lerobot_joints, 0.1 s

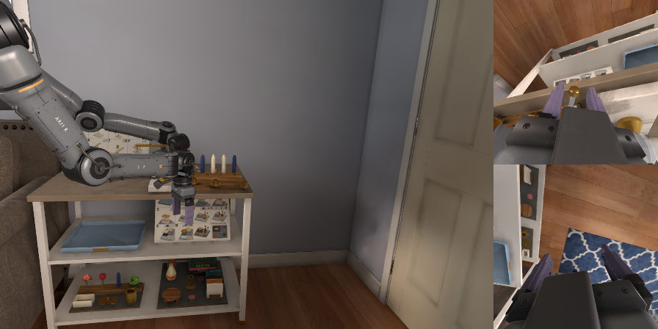R joints 25 -10 -21 60 -2 -86 25, 534 -34 739, 0 0 -100, 0 -100 0, 94. L joints 46 7 -33 42 -50 -66 -75, 635 172 771, 16 12 -98, -57 82 1, 44. Torso joints 450. Base. Camera 51 -1058 1225, 58 78 -24, 81 -59 5
{"right_j1.pos": 24.7, "right_j2.pos": -10.0, "right_j3.pos": -21.0, "right_j4.pos": 59.6, "right_j5.pos": -1.8, "right_j6.pos": -86.1, "right_j7.pos": 25.0, "right_grip.pos": 100, "left_j1.pos": 46.2, "left_j2.pos": 6.9, "left_j3.pos": -32.6, "left_j4.pos": 41.5, "left_j5.pos": -49.9, "left_j6.pos": -66.5, "left_j7.pos": -75.3, "left_grip.pos": 47, "t1.pos": 450.1, "forward.pos": 0.0, "left.pos": 0.0, "turn_left.pos": 0.0}

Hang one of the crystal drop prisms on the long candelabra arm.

{"right_j1.pos": 24.7, "right_j2.pos": -10.0, "right_j3.pos": -21.0, "right_j4.pos": 59.5, "right_j5.pos": -1.8, "right_j6.pos": -86.0, "right_j7.pos": 25.0, "right_grip.pos": 100, "left_j1.pos": 46.7, "left_j2.pos": 6.7, "left_j3.pos": -34.4, "left_j4.pos": 39.0, "left_j5.pos": -47.2, "left_j6.pos": -64.0, "left_j7.pos": -77.2, "left_grip.pos": 47, "t1.pos": 450.2, "forward.pos": 0.1, "left.pos": -0.1, "turn_left.pos": 0.0}
